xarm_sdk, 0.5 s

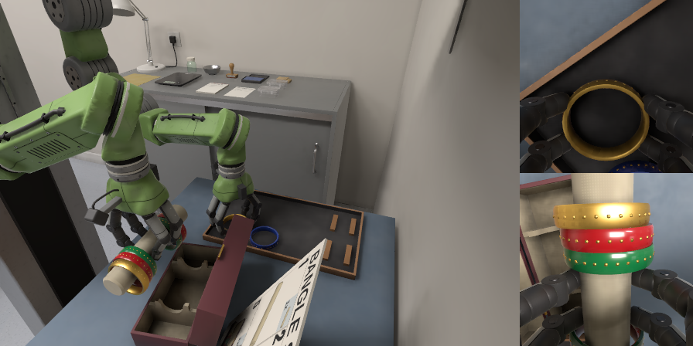R 441 -120 141, 0 0 -100, -100 -2 0, 32, tips 18 -24 146, 18 24 145, -18 24 145, -18 -24 146. L 499 107 19, 0 0 -100, 57 82 0, 55, tips 19 35 146, 18 -36 146, -18 -35 146, -18 34 146. Base. Camera 770 -428 536, -30 79 -53, 94 35 -1
right.set_servo_cartesian([441.3, -120.4, 141.0, 179.9, 0.2, -88.8])
right.set_gripper_position(218)
right.move_thumb(18.4, -24.2, 145.5)
right.move_index(18.4, 24.2, 145.4)
right.move_middle(-18.4, 24.2, 145.4)
right.move_ring(-18.4, -24.2, 145.5)
left.set_servo_cartesian([498.6, 106.8, 18.8, -180.0, -0.1, 145.2])
left.set_gripper_position(372)
left.move_thumb(19.2, 35.0, 146.3)
left.move_index(18.4, -36.3, 146.1)
left.move_middle(-18.4, -35.2, 146.0)
left.move_ring(-18.4, 34.4, 146.0)
base.move(0.0, 0.0, 0.0)

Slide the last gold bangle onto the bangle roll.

right.set_servo_cartesian([489.8, -121.3, 139.7, 179.9, -0.2, -80.4])
right.set_gripper_position(117)
right.move_thumb(18.4, 4.8, 132.6)
right.move_index(18.4, -18.4, 121.9)
right.move_middle(-18.4, -17.8, 122.8)
right.move_ring(-18.4, 17.7, 123.6)
left.set_servo_cartesian([494.5, 96.2, 70.1, -170.3, 3.7, 149.5])
left.set_gripper_position(278)
left.move_thumb(18.9, 26.9, 144.3)
left.move_index(18.4, -23.5, 144.2)
left.move_middle(-18.4, -23.5, 144.1)
left.move_ring(-18.4, 24.3, 144.1)
base.move(0.1, 0.1, 0.0)
